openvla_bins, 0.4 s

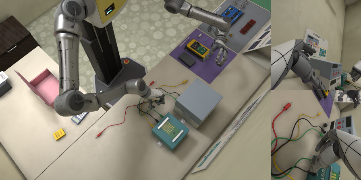R 120 92 1224, 14 78 60, 86 -40 32, 10, tips 17 32 123, 18 70 124, 7 47 80, -11 44 72. L 429 -171 1223, -61 79 2, -33 -28 90, 104, tips 9 10 133, 25 -112 135, 6 -113 135, -11 -113 131. Camera 1234, -7 -42 -91

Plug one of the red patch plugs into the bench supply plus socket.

117 101 136 174 155 187 25 128 128 128 128 128 128 128 128 128 128 128 128 128 128 128 128 128 128 255 128 128 128 128 128 128 128 128 128 128 128 128
